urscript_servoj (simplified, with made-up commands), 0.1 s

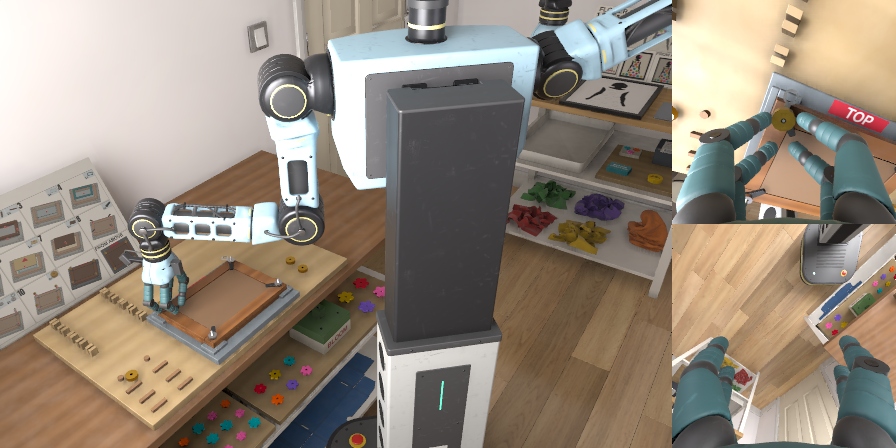R joints 20 115 -13 126 -66 83 118, 341 -369 425, 0 0 -100, 0 100 0, 112, tips 19 -66 131, 19 66 131, -19 66 131, -19 -66 131. L joints 5 -8 84 105 -5 -98 72, 129 529 76, 1 0 -100, 92 -40 1, 24, tips 19 21 131, 19 -20 131, -19 -15 131, -19 13 131. Torso joints 830. Base. Camera -881 272 904, 83 -10 -55, -14 -99 -4
right: servoj([0.3407, 2.0056, -0.2214, 2.2026, -1.1530, 1.4472, 2.0539])
right: rq_move(0)
right: set_thumb([0.019, -0.066, 0.131])
right: set_index([0.019, 0.066, 0.131])
right: set_middle([-0.019, 0.066, 0.131])
right: set_ring([-0.019, -0.066, 0.131])
left: servoj([0.0801, -0.1368, 1.4652, 1.8292, -0.0847, -1.7048, 1.2558])
left: rq_move(199)
left: set_thumb([0.019, 0.021, 0.131])
left: set_index([0.019, -0.020, 0.131])
left: set_middle([-0.019, -0.015, 0.131])
left: set_ring([-0.019, 0.013, 0.131])
set_torso([0.830])
set_base([0.000, 0.000, 0.0000])

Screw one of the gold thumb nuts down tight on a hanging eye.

right: servoj([0.3395, 2.0050, -0.2202, 2.2019, -1.1525, 1.4480, 2.0538])
left: servoj([0.2563, -0.1496, 1.5710, 1.8282, -0.2555, -1.6781, 1.7016])
left: rq_move(198)
left: set_index([0.019, -0.021, 0.131])
left: set_middle([-0.019, -0.011, 0.131])
left: set_ring([-0.019, 0.008, 0.131])
set_base([0.000, 0.000, -0.0002])
